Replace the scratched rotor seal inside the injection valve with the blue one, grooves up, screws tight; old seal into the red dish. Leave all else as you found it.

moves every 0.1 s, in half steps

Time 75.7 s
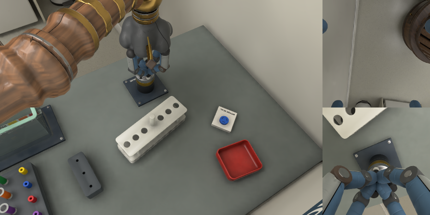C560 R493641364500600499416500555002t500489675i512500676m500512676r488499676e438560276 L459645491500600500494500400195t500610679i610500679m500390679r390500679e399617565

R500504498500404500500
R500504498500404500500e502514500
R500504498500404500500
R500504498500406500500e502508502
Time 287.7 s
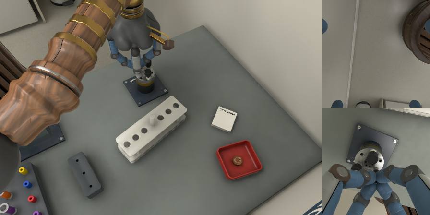C560 R485641369500600500400500497005t500488675i513499675m501512675r487500675e438581276 L459645491501600499494499400195t500610679i610500679m500390679r390500679e399618565

R498504498500594500500t500502499i494501497m499495497r506500497
R498504498500594500500i493501496m499493496r507500496e503504504
R498504498500594500500t500503498i492501495r508500495
R498504498500594500500t500504498i491501495m499491495r509500495e503504504
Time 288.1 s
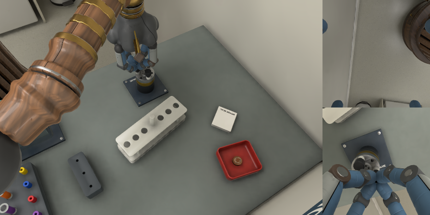C560 R485641369500600500423501564004t500488675i512499675m501512675r487500675e439581276 L459645491501600499494499400195t500610679i610500679m500390679r390500679e399618565

R498504498500594500500t500505497i490501494m499490494r510500494
R498504498500594500500e503504504
R498504498500594502500
R498504498500594502500
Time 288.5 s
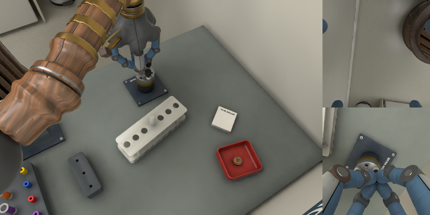C560 R485641369500600500485500599004t500488675i512499675m500512675r487500675e439582276 L459645491501600499494499400195t500610679i610500679m500390679r390500679e399618565

R497504496500592500500e500504500
R497504496500592500500
R497504496500594500500
R498504498500594500500e500506500
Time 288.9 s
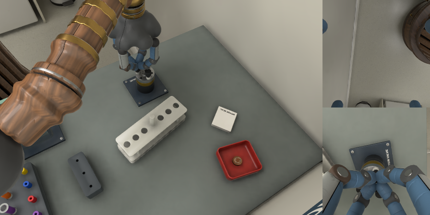C560 R485641369500600500553500585004t500488675i512499675m500512675r488500675e439583276 L459645491501600499494499400195t500610679i610500679m500390679r390500679e399618565

R498504498500594500500
R496504499500594500500
R496504499500594500500e500508500
R496504499502594500500
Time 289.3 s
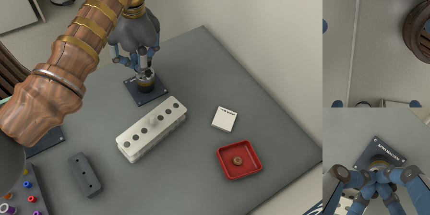C560 R485641369500600500596500529003t500488675i512499675m500512675r487500675e439583276 L459645491500600499494499400195t500610679i610500679m500390679r390500679e399618565

R496504499502594500500e498510498
R496504499500594502500
R496504499500592502500e500508500
R496504499500592500500
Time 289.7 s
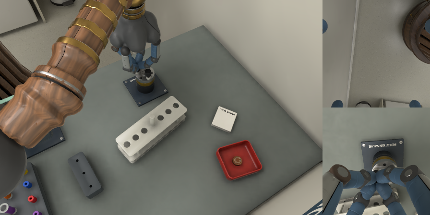C560 R485641369500600500591500459003t500488675i512499675m500512675r487500675e439584276 L459645491500600499494499400195t500610679i610500679m500390679r390500679e399618565

R496504499500594500500e500506500
R496504499502594500500
R496504499502594500500
R496504501500594500500e503508506
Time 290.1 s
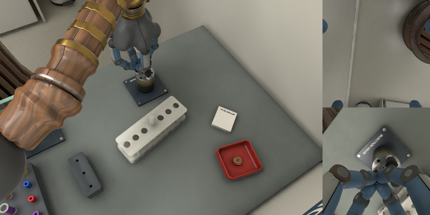C560 R485642369500600501542501409003t500489675i512499675m501512675r488500675e438586276 L459645491501600499494499400195t500610679i610500679m500390679r390500679e399618565

R496504501500594500500
R496504501500588500500e503506506
R498504500500558500500
hold
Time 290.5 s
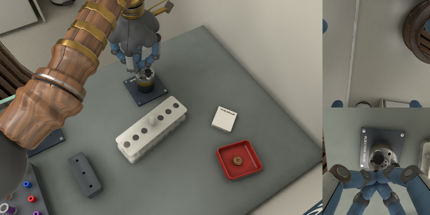C560 R485642369500600500482500402003t500489675i512499675m500512675r488500675e438586277 L459645491501600499494499400195t500610679i610500679m500390679r390500679e399618565

hold
hold
R498496500t500503498i491501495m500492495r509500495
R498490500500492500500t500498501i497501499m500498499r503500499
R498486500500460500500t500492503i505501502m500506502r495500502
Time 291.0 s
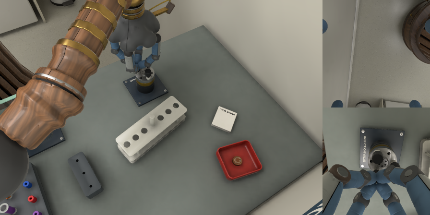C560 R485641369500600500483500401004t500488675i512500675m500512675r487500676e439586277 L459645491500600499494499400195t500610679i610500679m500390679r390500679e399618565

R496484499502424500500t500490504i509500503m500509504r491500503e500488498
R493490497502406500500e500490500
R491496497500404500500e500498500
R489500498500404500500i502500501e500498500
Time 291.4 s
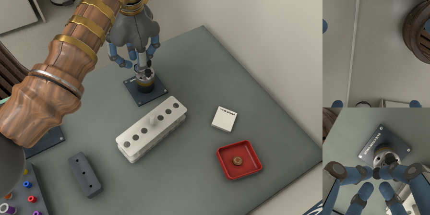C560 R484639369500600500546500411022t500479679i521500678m500520679r479500678e438584276 L459645491501600499494499400195t500610679i610500679m500390679r390500679e399618565

R487500496500404500500e497500496
R489498496500406500500e497502496
R493498497500406500500
R496500499500406500500e503498504
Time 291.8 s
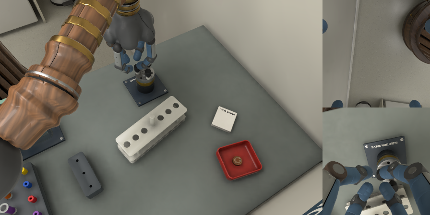C560 R482639369500600500593500464023t500478679i521500679m500521679r479500679e438584275 L459645491501600499494499400195t500610679i610500679m500390679r390500679e399618565

R498500498500406500500
R498498498500404500500
R498498498500404500500e503498504
R498500498500406500500
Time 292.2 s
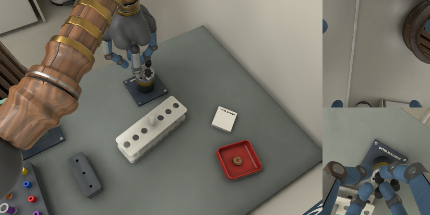C560 R482639369500600500593500536023t500478679i521500679m500521679r479500679e438584275 L459645491500600499494499400195t500610679i610500679m500390679r390500679e399618565

R498500498500406500500e502494502
R498500498500404500500
R498498498500404500500
R498498498500406500500e503498504
